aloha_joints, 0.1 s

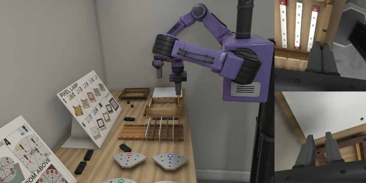R joints 143 19 0 94 -5 -58 18, 531 -341 131, 0 0 -100, 0 100 0, 23. L joints 109 7 73 107 -50 -85 -142, 354 -64 114, 0 1 -100, -99 -17 0, 5. Torso joints 777. Base. Camera 169 1060 531, 34 -88 -33, -94 -33 -8
[1.910, 0.130, 1.276, 1.860, -0.869, -1.488, -2.474, 0.06, 2.503, 0.335, 0.007, 1.643, -0.089, -1.008, 0.306, 0.25, 0.777, 0.000, 0.000, 0.000]

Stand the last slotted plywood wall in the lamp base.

[1.889, 0.137, 1.262, 1.869, -0.913, -1.458, -2.478, 0.00, 2.503, 0.334, 0.008, 1.643, -0.089, -1.009, 0.306, 0.25, 0.777, 0.000, 0.000, 0.000]
